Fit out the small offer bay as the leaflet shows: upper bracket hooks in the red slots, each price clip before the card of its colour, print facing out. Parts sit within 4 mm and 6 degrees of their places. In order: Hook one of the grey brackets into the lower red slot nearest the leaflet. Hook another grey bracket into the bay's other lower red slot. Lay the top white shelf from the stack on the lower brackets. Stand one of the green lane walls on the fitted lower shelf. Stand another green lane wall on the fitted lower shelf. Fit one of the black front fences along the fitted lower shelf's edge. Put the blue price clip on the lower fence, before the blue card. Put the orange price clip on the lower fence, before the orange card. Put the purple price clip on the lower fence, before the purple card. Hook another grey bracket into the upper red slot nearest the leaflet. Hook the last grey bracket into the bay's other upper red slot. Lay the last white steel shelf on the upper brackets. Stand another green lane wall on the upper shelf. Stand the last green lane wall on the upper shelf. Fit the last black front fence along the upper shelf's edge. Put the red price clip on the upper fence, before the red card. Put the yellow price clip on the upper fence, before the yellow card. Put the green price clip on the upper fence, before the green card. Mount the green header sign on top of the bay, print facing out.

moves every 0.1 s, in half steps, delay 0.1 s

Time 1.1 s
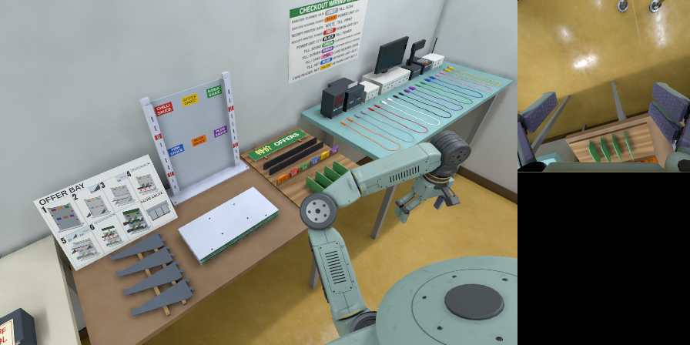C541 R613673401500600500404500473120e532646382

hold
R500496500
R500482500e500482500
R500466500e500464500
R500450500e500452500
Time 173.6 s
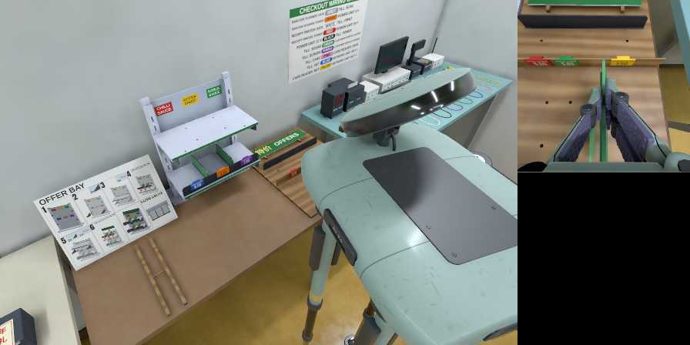C541 R576703519468581548582498557003e647644414

R395402494495502493500e481486587
R398404494495502493500e473486599
R395402497e465492611
R394406496497500497500e454490614
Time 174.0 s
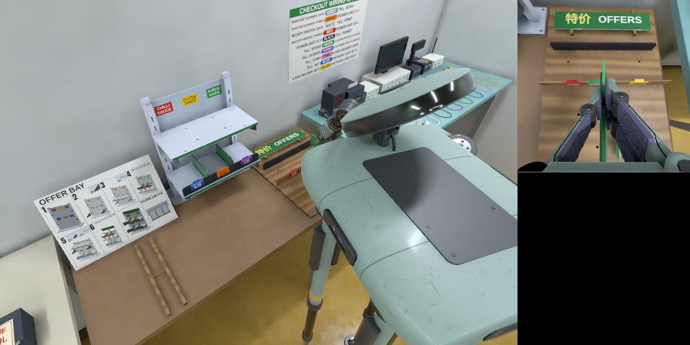C541 R555682518474584547583495556003e643640431

R394408496e444490613
R391406496499500501500e431488616
R388408496499498504500e423492613
R391414496500498506500e414494605
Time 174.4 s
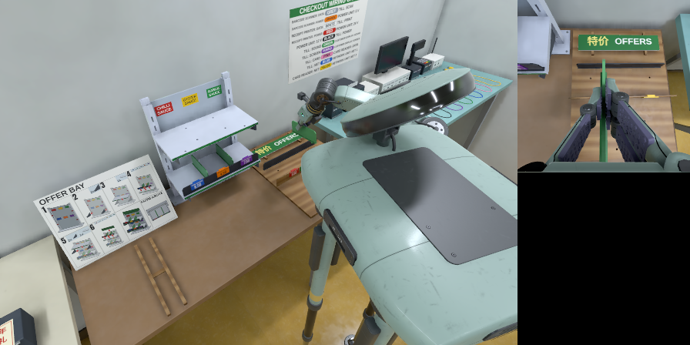C541 R533663517474585545583496556003e631638454

R388414496502496510500e405504603
R385414496502496513500e402490582
R384416498502494515500e399488571
R384418498504494517500e400482555
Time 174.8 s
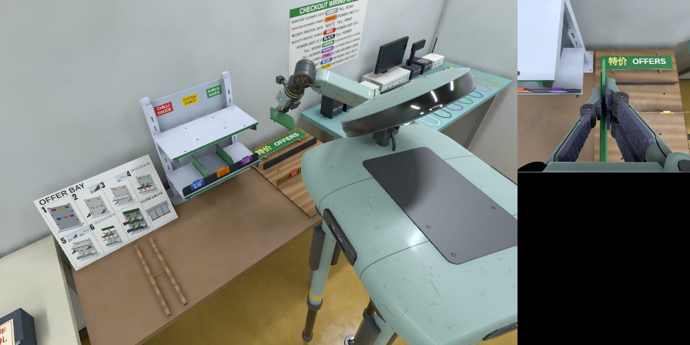C541 R510646516467583544581501558003e612637474

R381422495505494518500e396482547
R381432492505496515500e392484540
R380446487505496512500e389486534
R376458483503498508500e381488528
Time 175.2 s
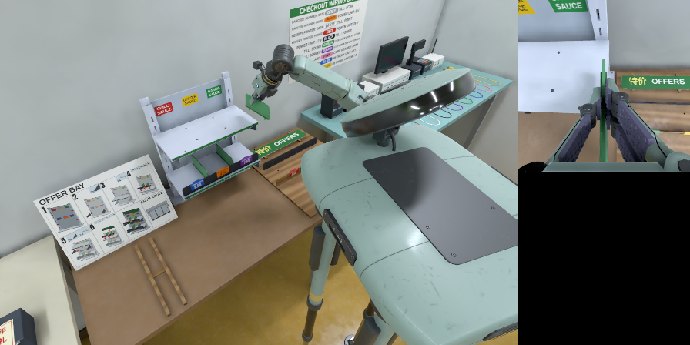C541 R486630514457578545579509561003e590633484

R373474477504500504500e376488518
R373488474e372494511
R368502467504502498500e371488497
R368514465505504494500e366492487
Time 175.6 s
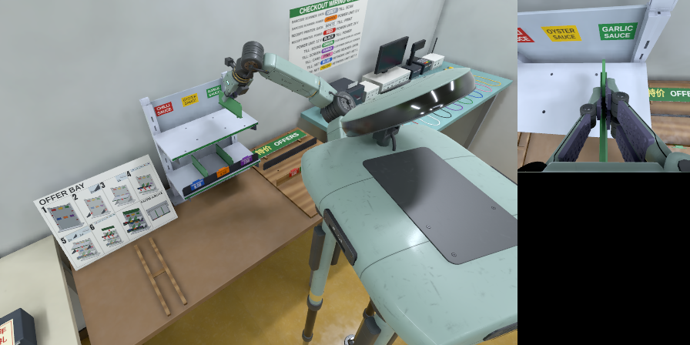C541 R460625509455577545578509562003e565630488

R367522459507504493500e361498478
R370528459505504491500e368500467
R386534465504504493500
R409536472504502493500
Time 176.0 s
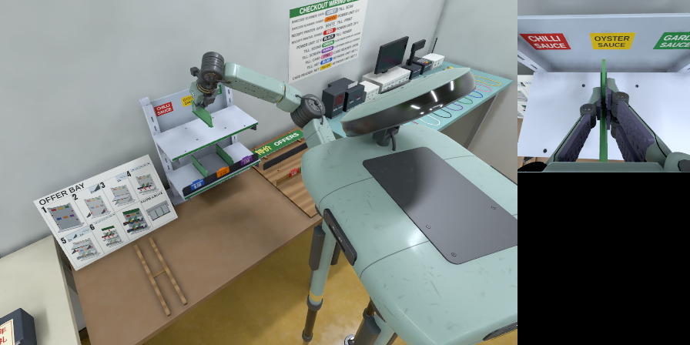C541 R433630501461578549580503559003e537629484

R447542484
R478546494
R496534502
hold
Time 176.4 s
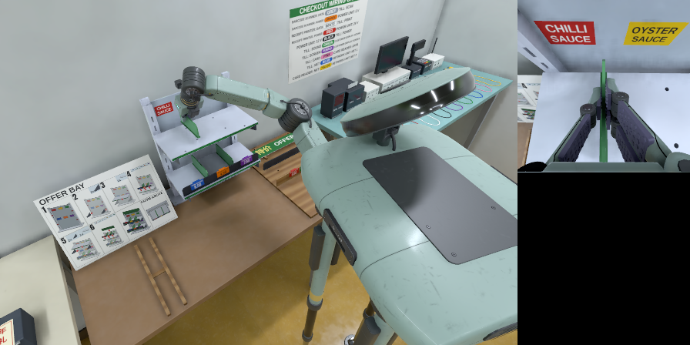C541 R423639497464578550581500559003e525630480

hold
hold
R501500501500502500500
R503500500501504499500
R503502497
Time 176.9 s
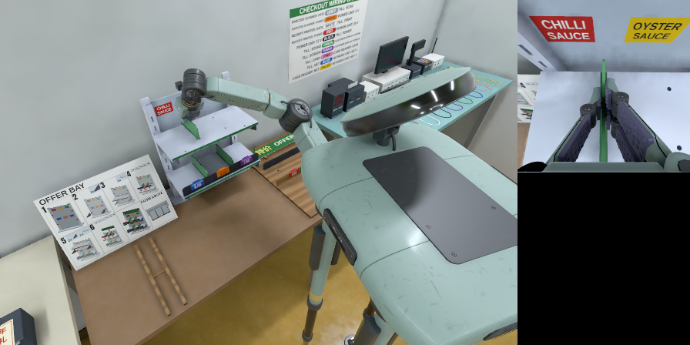C541 R423639498464579550581500559003e526631481

R501506499
R500512500
R499512501
R500512500
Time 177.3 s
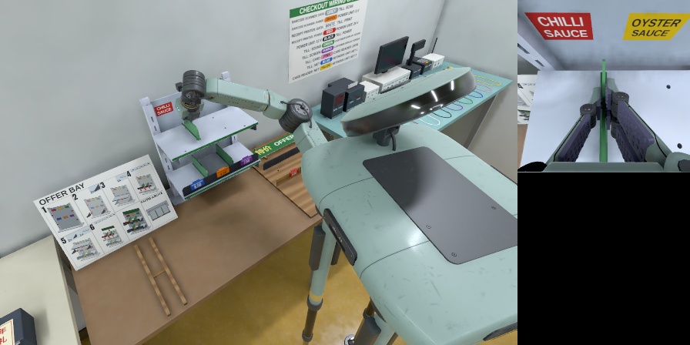C541 R424640498465578551582499558003e526631481

R500512500
R500512500
hold
hold
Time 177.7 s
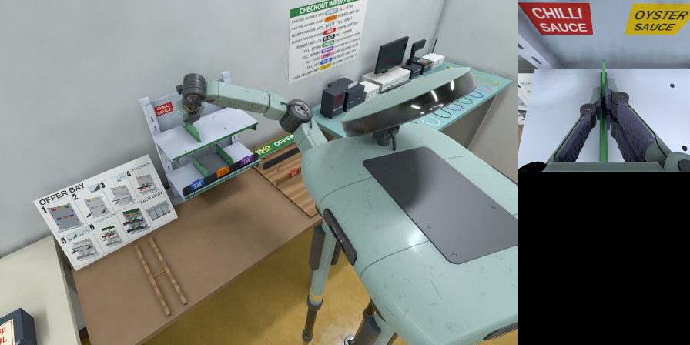C541 R424643498465578551582499558003e526632481

R500502500500500500518
R500500500
hold
R501490501
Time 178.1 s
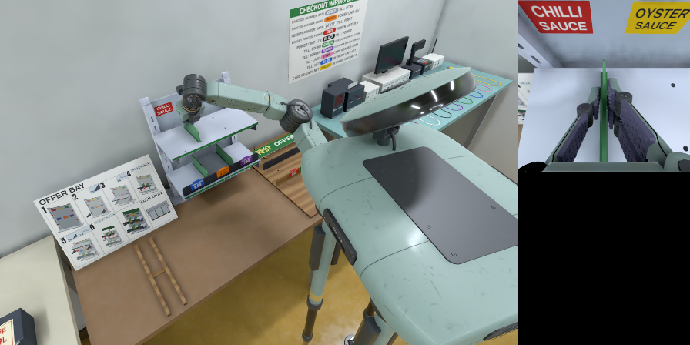C541 R424643497465578551582499558014e526632481

R501464501
R507440501
R540438501500498503500
R579458501499496507500e572496527
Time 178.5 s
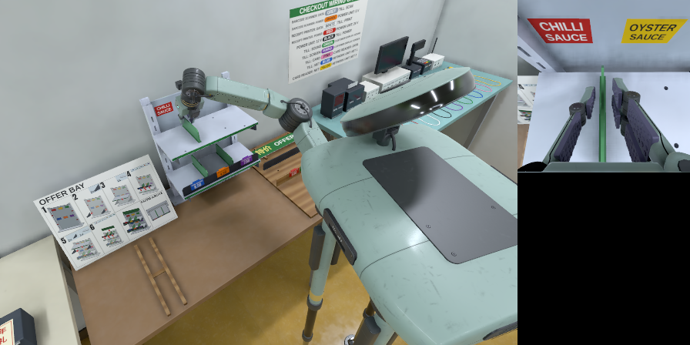C541 R424637498465578551582499558024e525629479

R612484507498496511500
R627500509498498511500
R631510513498500511500
R627514520498506509500e621540533
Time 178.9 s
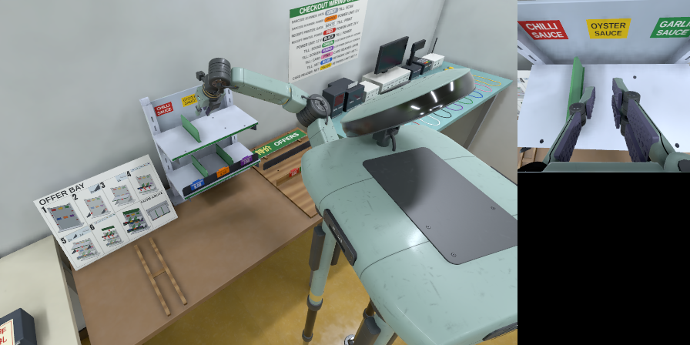C541 R444631499458576550580505560024e545631487

R622520534495514503500e603538523
R616524548493522499500e591532512
R607528564491530498500e577524504
R603534577491540495500e565518499
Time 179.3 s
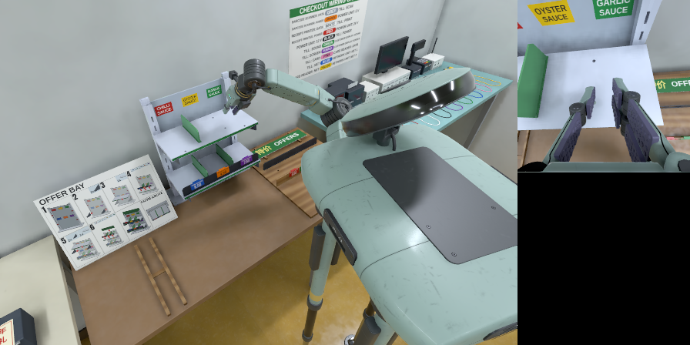C541 R469635505459575551584510553024e567638492

R594538587490546491500e553494489
R589542593489552488500e548474479
R592544596489552488500e539476481
R591546587491548489500e531494490
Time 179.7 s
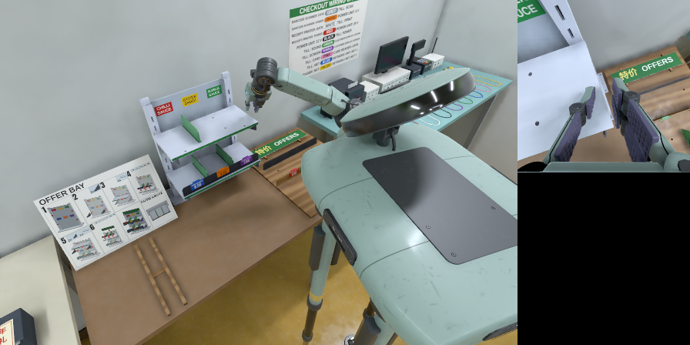C541 R488642522479580556597509525024e580638490

R587548570492538490500e530512497
R590554559494532492500
R587556541495520493500
R589562526495512493500e571510478
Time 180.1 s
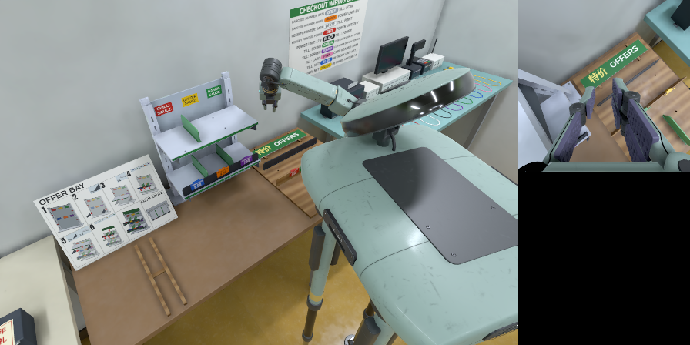C541 R507652537500584554600503496024e587639489

R590568511497502495500e585512469
R590570495498494496500
R588574480499484499500
R590578468500476500500
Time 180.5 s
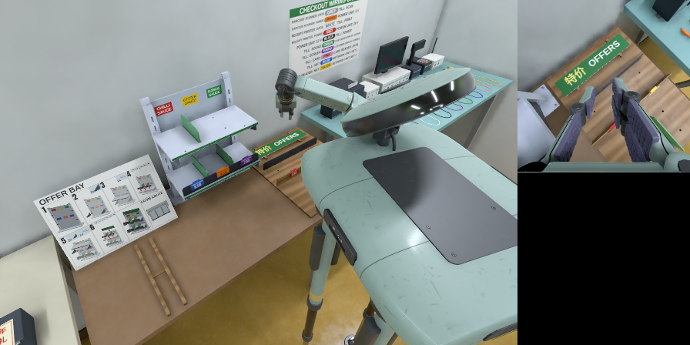C541 R525665540505585552600499493024e603644484

R591584455500470500500
R589584448501466501500
R586584446501464501500
R589584446501462501500
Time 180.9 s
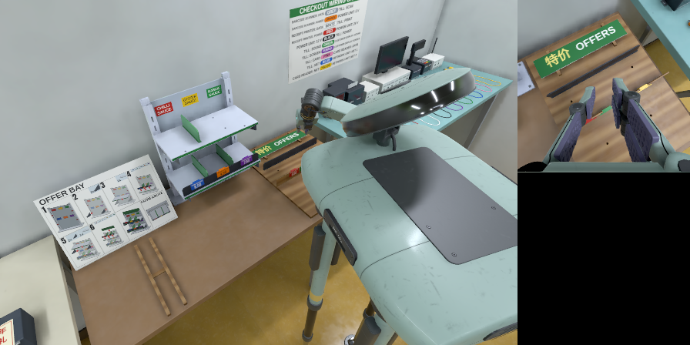C541 R543682532494585553599499513024e627660470

R589584446499462501500
R589584446499462501500
R588584444500464500500
R585582444501464501500e523608357
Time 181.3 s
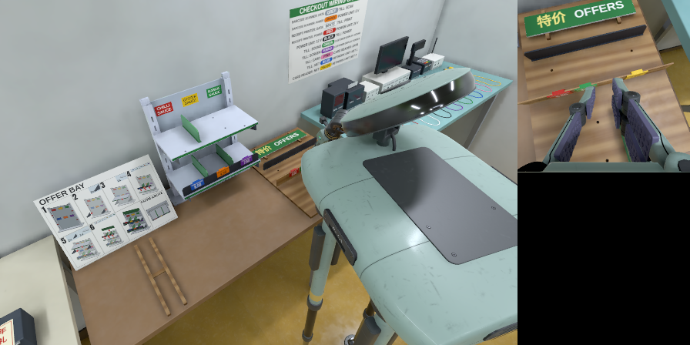C541 R561699521479584550592500539024e644683445

R570568455501470501500e506588382
R552550469500478500500
R529528483499488499500
hold
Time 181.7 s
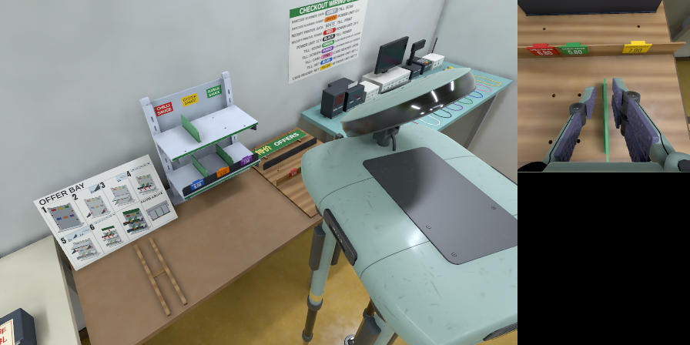C541 R576713512468583546582500557024e647701420

hold
hold
R500518500500500500490
R500538500
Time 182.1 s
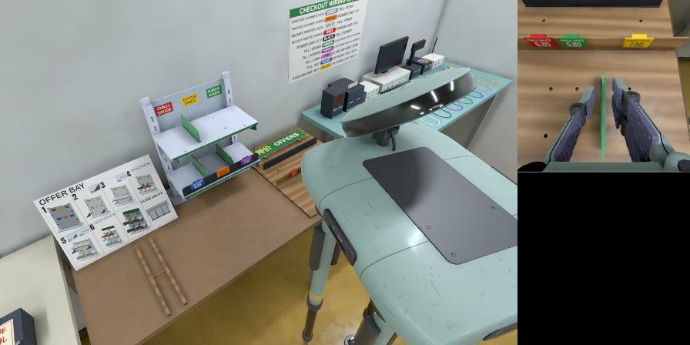C541 R577714511467583545581500559024e647702419

R500548500
R500546500499500499500
R500542500
R500538500
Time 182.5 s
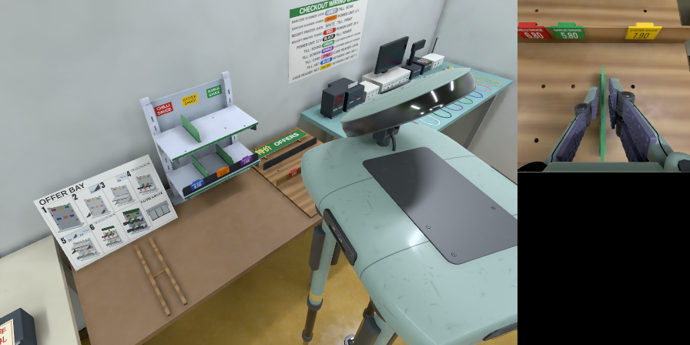C541 R577723511467583545581500559014e645707416

R499524499
hold
hold
R501500499500500500486
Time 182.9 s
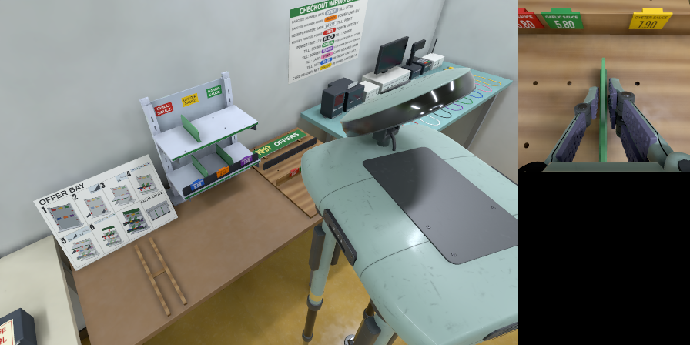C541 R577728511468583545581500559014e644710414

R500500500
hold
hold
hold
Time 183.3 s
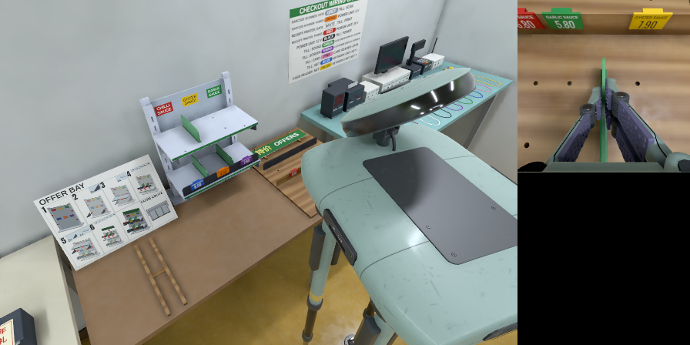C541 R577728511467583545581500559004e644710414

hold
hold
hold
R500482500
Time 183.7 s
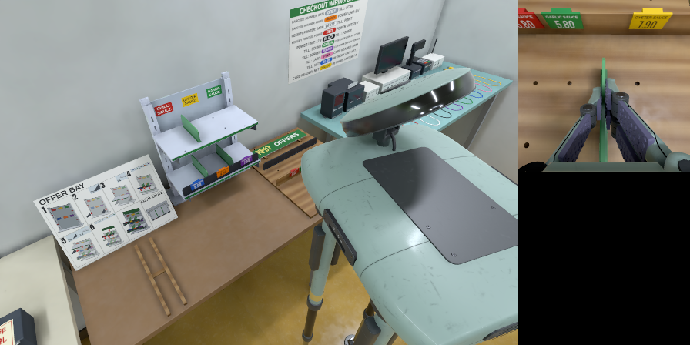C541 R577728511467583545581500559003e644710414

R500462500
R492436500
R476418503500498500500
R445408507500496500500
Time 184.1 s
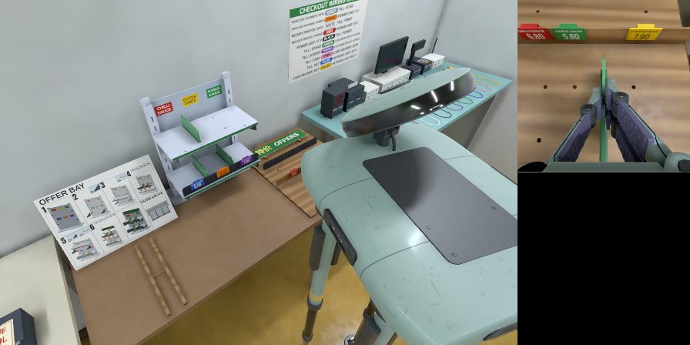C541 R576719511468583545581500559003e646705417

R416410510501494501500
R400412512501494501500
R393410511500494503500
R397410510500494503500
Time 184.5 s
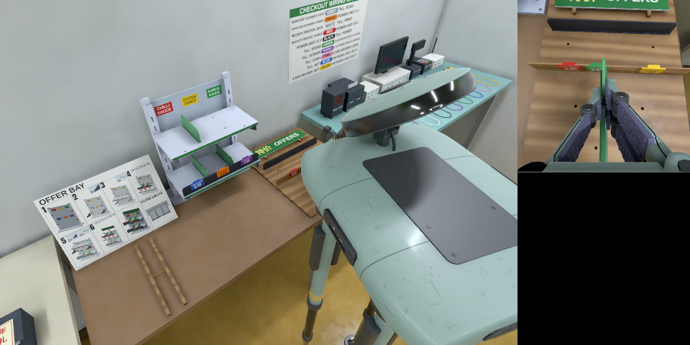C541 R559700513466583544579500561003e646690436

R397408510500494503500
R400406510500494503500
R404406508
R404402508
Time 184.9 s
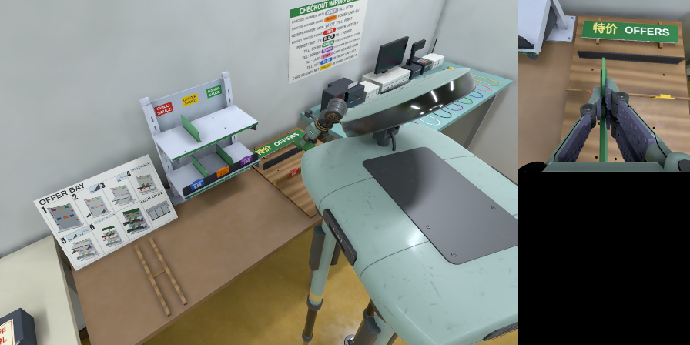C541 R538681515464583542576501565003e638672458

R407400505
R408396504502500504500
R411398503e421422550
R411398503
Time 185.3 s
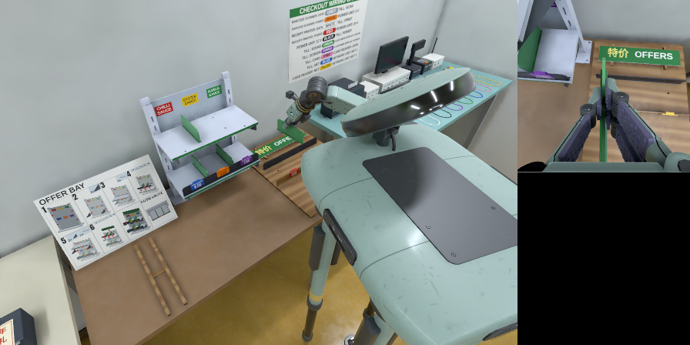C541 R519660516463583542576502565003e623652472

R411398503500500503500
R409400502500502503500
R407410502e394446534
R400428501503504503500e386464537
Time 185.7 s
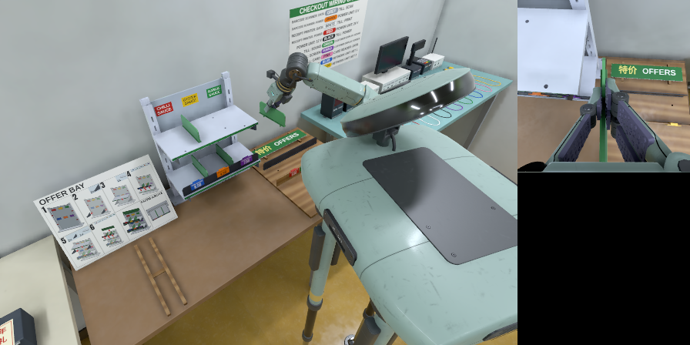C541 R501640516462583542577503564003e604636479

R391446502e377480538
R382466499503504500500e375476525
R377486500503506497500e372486520
R371502500504506498500e366494514
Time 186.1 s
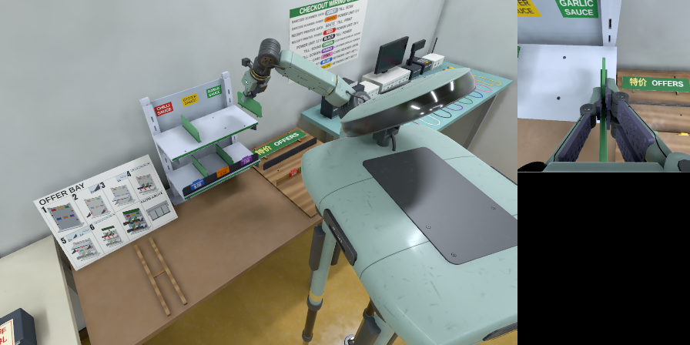C541 R478630516463583543578503562003e579629486

R371514500504506498500e374496503
R390522500504504498500e394502499
R415526499503504500500e414520503
R449538500e451532513
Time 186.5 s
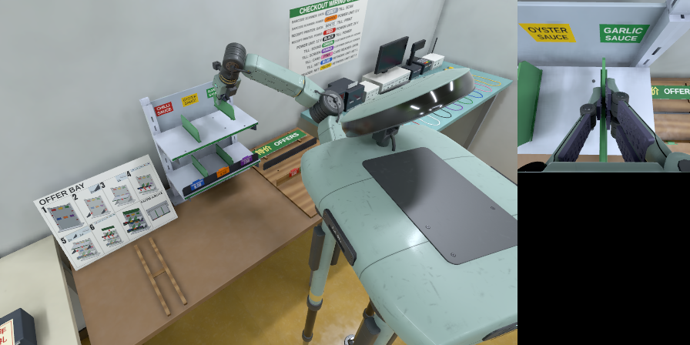C541 R454632516467583545581500559003e554628487

R476546503e484532515
R495532503
R500514500
hold
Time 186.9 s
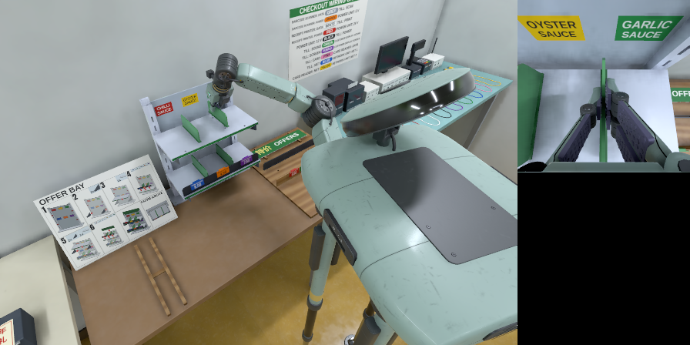C541 R449639516466582546581500558003e548633489

R500500500500500497500
hold
R500500500500500500500
hold
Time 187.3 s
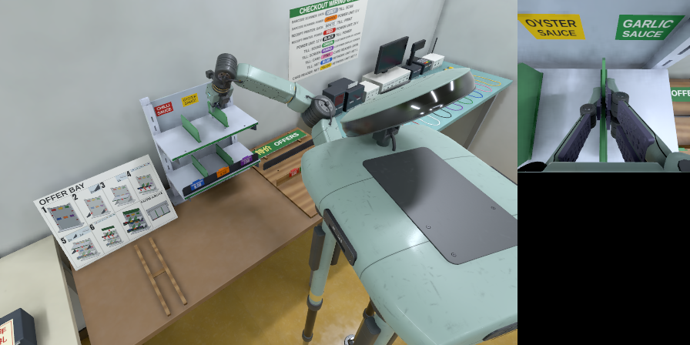C541 R449639516467582546581499559003e547633489

hold
hold
R501500499499500499500
R503502500
R501506499497500500500
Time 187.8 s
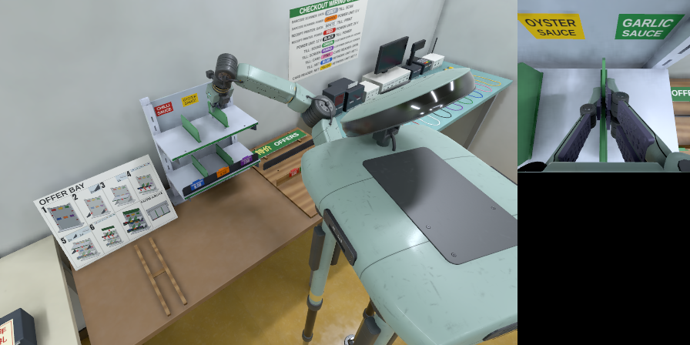C541 R449639516467583546581500559003e548633489

R500510500
R500512500
R501514501
R500512500
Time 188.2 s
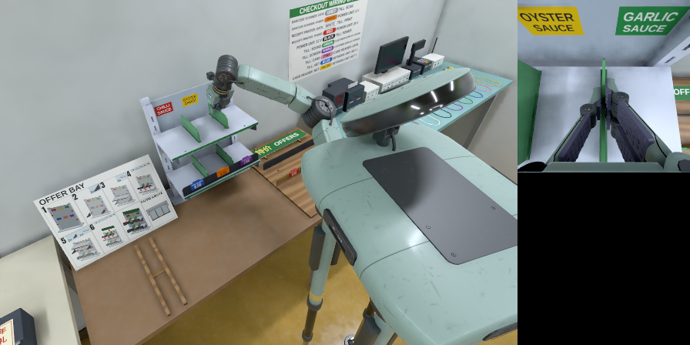C541 R449641516467583545581501558003e548634489

R500512500
R500508500
hold
hold
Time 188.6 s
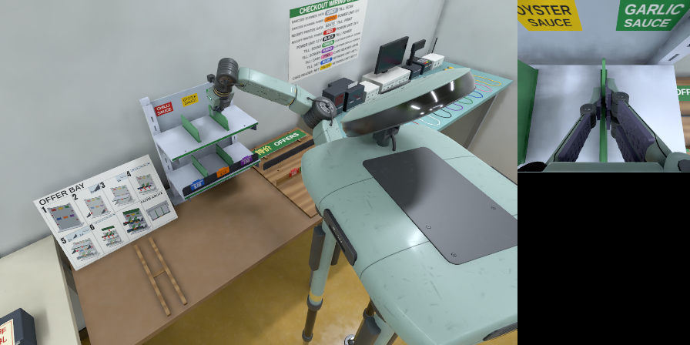C541 R449643516467583545581501559003e549635490

R500500500499500499518
hold
R500498500
R500490500
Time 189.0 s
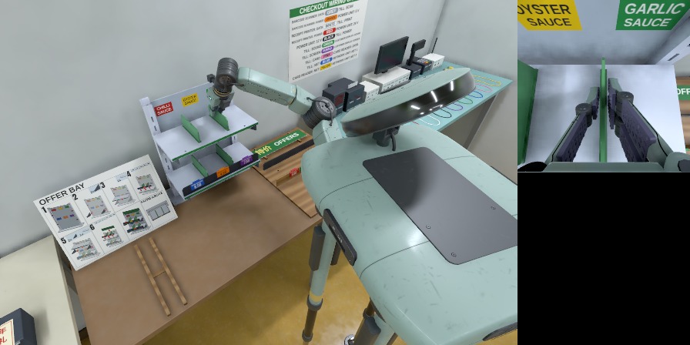C541 R449643516467583545581501558016e549635490

R500464500
R506440503501496499500
R536438514505480491500
R571456529507464480500
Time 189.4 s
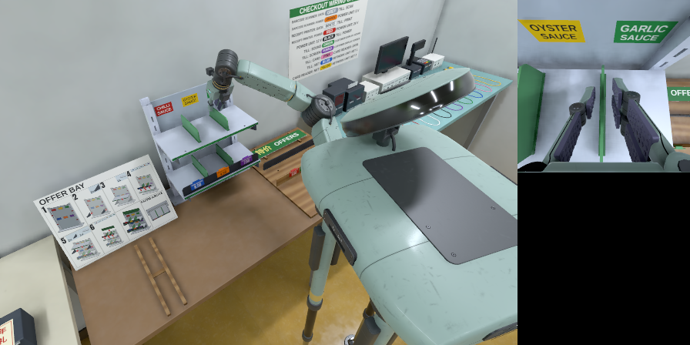C541 R450635516467583544580499560024e547632488

R601482543507450474500
R613500548507442471500e576522517
R609524549503444473500
R602544551497446476500
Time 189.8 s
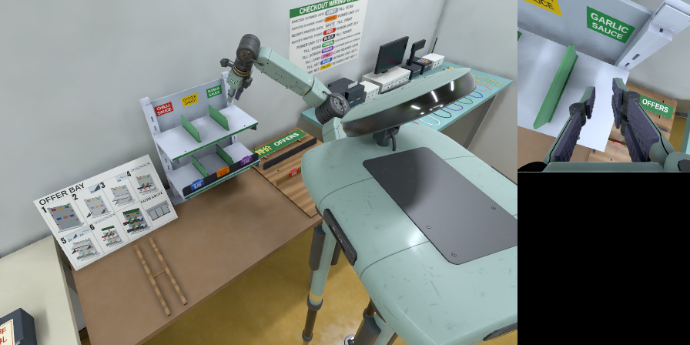C541 R470631524467587537552483584024e559632489

R591568552490452481500
R581584551485458484500e555550514
R575596551481462485500e549540509
R575598551478462488500e547528502
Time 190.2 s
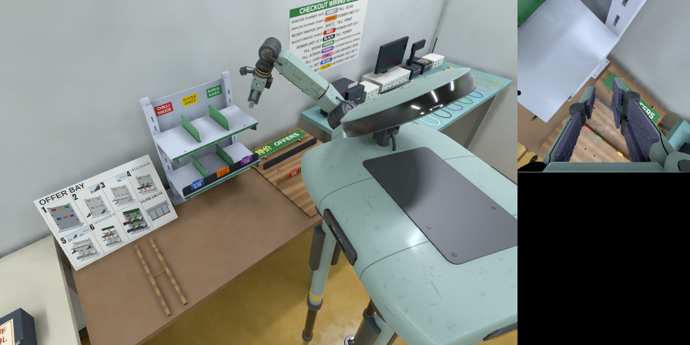C541 R488646535469593520520485597024e572641493

R573600550480462493500e545528500
R571600547484464497500e541532502
R570602544486464501500e540552504
R569602540488464505500e532564507
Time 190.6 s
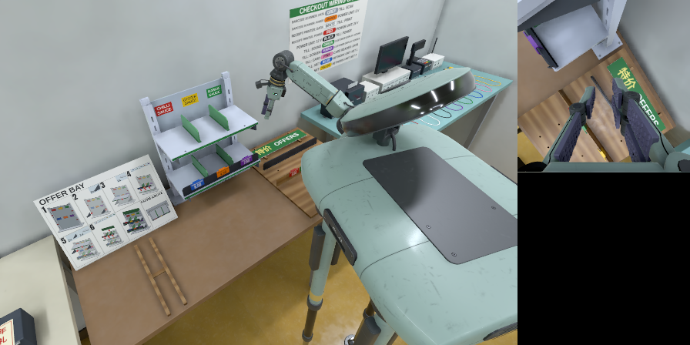C541 R503666545471596500493498600024e582648494

R569608540489464512500
R566610538491464516500
R566608535491466519500
R565610532493466520500
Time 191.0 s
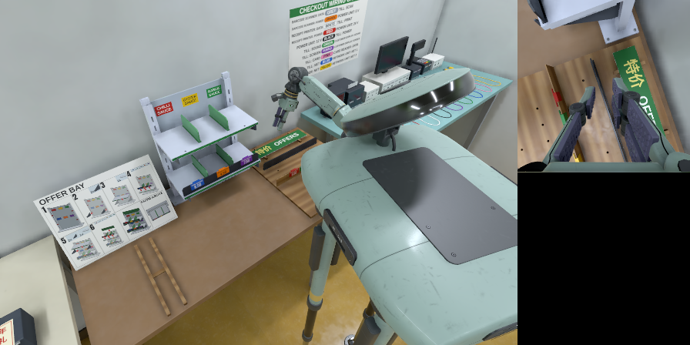C541 R517688553464592484468504595024e588662495

R564608531493468523500
R561604531494468522500
R550586526495474517500
R535564518496480513500
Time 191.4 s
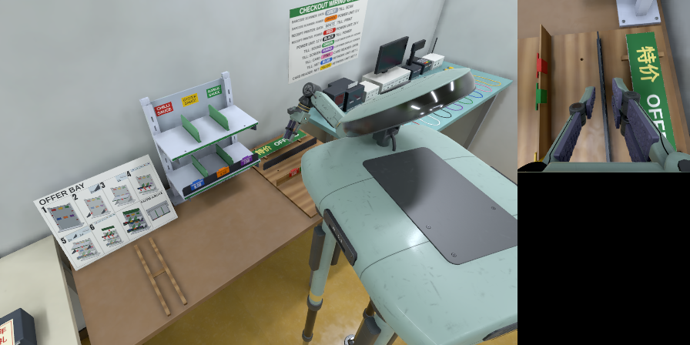C541 R530710559455584470447502585024e590676495

R519534509
R507512504
hold
hold
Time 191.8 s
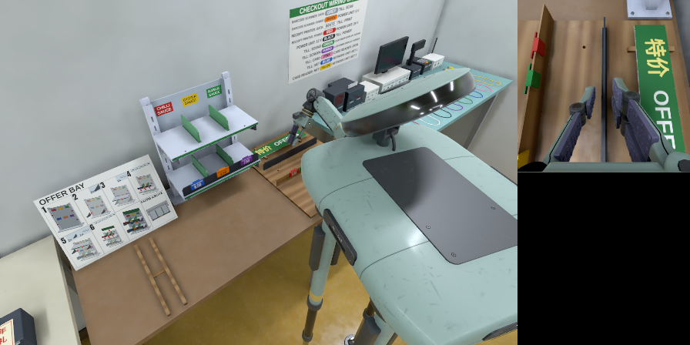C541 R533716561454582466441501581024e586679496

R497520500501500499490
R496538502
R496550502
R499546501
